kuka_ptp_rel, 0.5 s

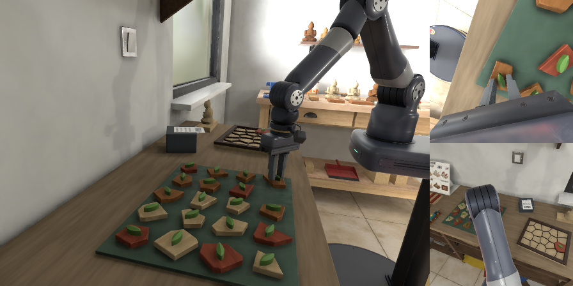R joints -43 54 78 0 48 -96, 433 343 35, 0 0 -100, 66 75 0, 24. Torso joints 535. Base. Camera 430 1073 344, 24 -92 -30, -96 -27 5

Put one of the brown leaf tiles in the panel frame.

PTP_REL {A1 -0.08, A2 0.04, A3 -0.09, A4 -0.02, A5 0.14, A6 -0.42}
GRIP(0.0)
